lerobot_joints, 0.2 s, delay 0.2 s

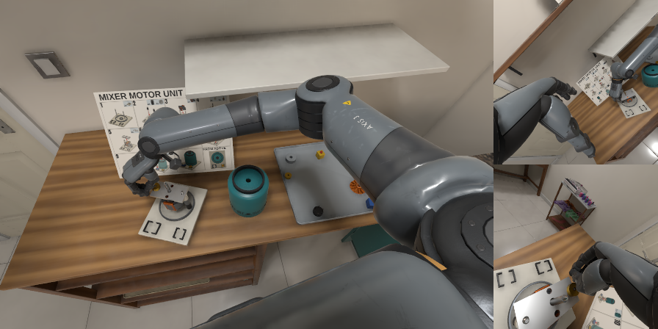R joints 74 26 -84 84 98 -42 -31, 521 131 1030, -1 0 -100, -7 100 0, 0, tips 19 53 116, 25 58 124, 6 48 120, -14 43 56. L joints 16 88 43 124 110 -104 25, 391 329 1486, 0 1 -100, -94 34 0, 96, tips 17 13 122, 29 -106 123, 6 -107 125, -18 -107 121. Torso joints 844. Base. Head -20 54. Camera 120 -24 1590, 56 -20 -80, -34 -94 0
{"right_j1.pos": 74.2, "right_j2.pos": 26.5, "right_j3.pos": -83.8, "right_j4.pos": 84.4, "right_j5.pos": 97.8, "right_j6.pos": -41.9, "right_j7.pos": -30.6, "right_grip.pos": 0, "right_thumb_x.pos": 18.7, "right_thumb_y.pos": 53.2, "right_thumb_z.pos": 115.8, "right_index_x.pos": 24.5, "right_index_y.pos": 58.3, "right_index_z.pos": 124.2, "right_middle_x.pos": 5.6, "right_middle_y.pos": 48.3, "right_middle_z.pos": 120.0, "right_ring_x.pos": -13.6, "right_ring_y.pos": 42.7, "right_ring_z.pos": 56.0, "left_j1.pos": 16.0, "left_j2.pos": 88.3, "left_j3.pos": 43.0, "left_j4.pos": 124.4, "left_j5.pos": 109.5, "left_j6.pos": -103.5, "left_j7.pos": 25.2, "left_grip.pos": 100, "left_thumb_x.pos": 16.9, "left_thumb_y.pos": 12.7, "left_thumb_z.pos": 121.9, "left_index_x.pos": 29.1, "left_index_y.pos": -106.0, "left_index_z.pos": 123.5, "left_middle_x.pos": 5.6, "left_middle_y.pos": -106.9, "left_middle_z.pos": 124.6, "left_ring_x.pos": -18.0, "left_ring_y.pos": -107.0, "left_ring_z.pos": 121.0, "t1.pos": 844.2, "forward.pos": 0.0, "left.pos": 0.0, "turn_left.pos": 0.0, "pan.pos": -19.7, "tilt.pos": 53.6}

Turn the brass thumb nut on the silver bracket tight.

{"right_j1.pos": 74.3, "right_j2.pos": 27.7, "right_j3.pos": -83.8, "right_j4.pos": 86.5, "right_j5.pos": 97.3, "right_j6.pos": -41.7, "right_j7.pos": -29.9, "right_grip.pos": 26, "right_thumb_x.pos": 15.7, "right_thumb_y.pos": 22.4, "right_thumb_z.pos": 121.4, "right_index_x.pos": 25.6, "right_index_y.pos": 70.5, "right_index_z.pos": 126.5, "right_middle_x.pos": 5.6, "right_middle_y.pos": 67.7, "right_middle_z.pos": 124.7, "right_ring_x.pos": -13.6, "right_ring_y.pos": 40.9, "right_ring_z.pos": 63.9, "left_j1.pos": 16.0, "left_j2.pos": 88.3, "left_j3.pos": 42.9, "left_j4.pos": 124.3, "left_j5.pos": 109.5, "left_j6.pos": -103.4, "left_j7.pos": 25.2, "left_grip.pos": 100, "left_thumb_x.pos": 16.9, "left_thumb_y.pos": 12.7, "left_thumb_z.pos": 121.9, "left_index_x.pos": 29.1, "left_index_y.pos": -106.0, "left_index_z.pos": 123.5, "left_middle_x.pos": 5.6, "left_middle_y.pos": -106.9, "left_middle_z.pos": 124.6, "left_ring_x.pos": -18.0, "left_ring_y.pos": -107.0, "left_ring_z.pos": 121.0, "t1.pos": 844.2, "forward.pos": 0.0, "left.pos": 0.0, "turn_left.pos": 0.0, "pan.pos": -19.7, "tilt.pos": 53.5}
